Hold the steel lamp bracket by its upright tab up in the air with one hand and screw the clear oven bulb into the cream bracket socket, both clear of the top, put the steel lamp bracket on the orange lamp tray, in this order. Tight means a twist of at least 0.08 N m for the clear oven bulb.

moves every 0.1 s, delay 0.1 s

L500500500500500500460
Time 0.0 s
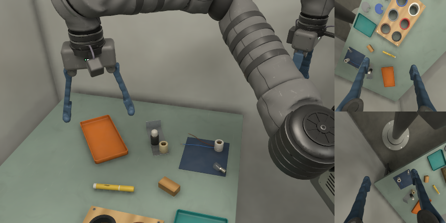C536 R585611431500600500441500419124e664552456 L461603391500600500401500484124e532552432

L503496496495500499460
L508489489488501498460
L512482482481501497500
L514478479476501496460
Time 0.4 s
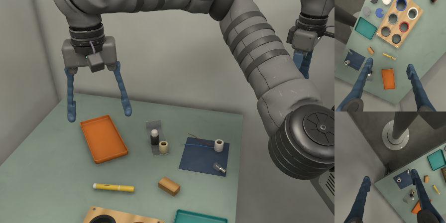C536 R585611431500600500441500419124e664552456 L461602390501600496401500484106e533552433

L515475479474501496460
L516473479474501495460
L516472481474500495460
L517471482474499495460
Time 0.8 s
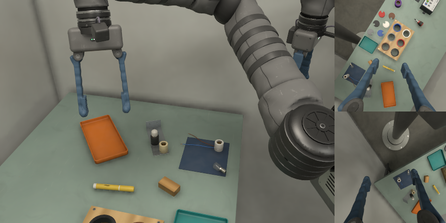C536 R585612431500600500441500419124e664552456 L467594383505594467401500485058e537555435

L516470484474499495469
L517469485474499495500
L518468487474498494500
L519468489474497494500
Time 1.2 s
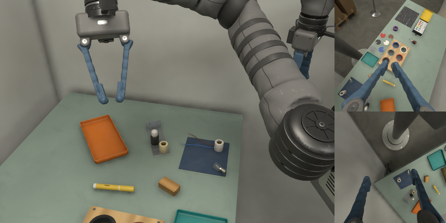C536 R585611431500600500441500419124e664552456 L471586378509583445401501484014e540559438

L519468492474497493500e508514506
L519467494475496493500
L520467497475496493500
L520468499475495493500
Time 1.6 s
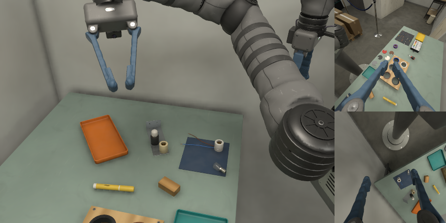C536 R585611431500600500441500419124e664552456 L478574375517561423402503480014e543564440

L521468502475494493500
L521469504475493493500
L521469507476492493500
L521470510476491493500e500521504
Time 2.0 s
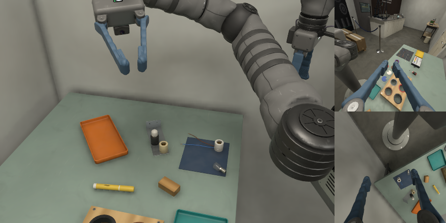C536 R585611431500600500441500419124e664552456 L485564375526537411404504473014e545570442

L521472513477490493500
L521473515477489493500
L521475518477488493500
R500500500500500500460 L521476521478487493500
